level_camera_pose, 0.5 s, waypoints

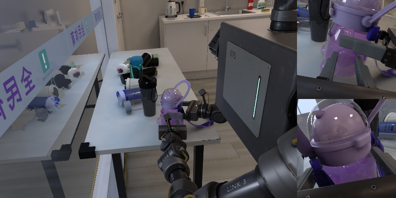R 80 520 935, -92 7 38, 39 0 92, 102. L 67 554 873, 6 14 99, 100 0 -7, 35. Camera 618, -3 44 90, 100 7 0
R520630484408507538539500592102 L517639468506514599600500493035

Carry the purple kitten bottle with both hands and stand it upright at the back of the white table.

R518628483407507536536500593091 L515636468504514599600500496033
